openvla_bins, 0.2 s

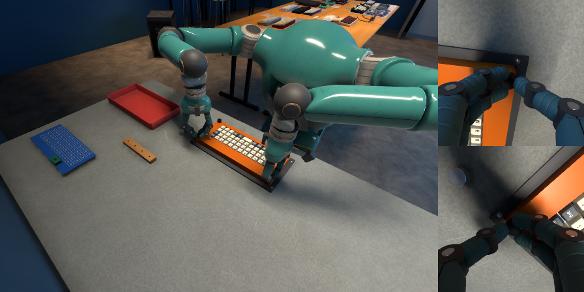R -71 -44 703, -2 72 70, 98 -10 14, 4, tips 0 -11 145, 12 10 146, -12 11 146. L 142 80 579, -1 72 69, -57 56 -60, 4, tips 0 11 145, 12 -10 147, -12 -10 146. Base. Camera 501, 1 -72 -69

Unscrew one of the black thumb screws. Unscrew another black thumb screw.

129 129 127 130 63 65 0 128 128 128 128 128 128 128 128 128 129 128 128 129 64 66 0 128 128 128 128 128 128 128 128 128 128 128 128
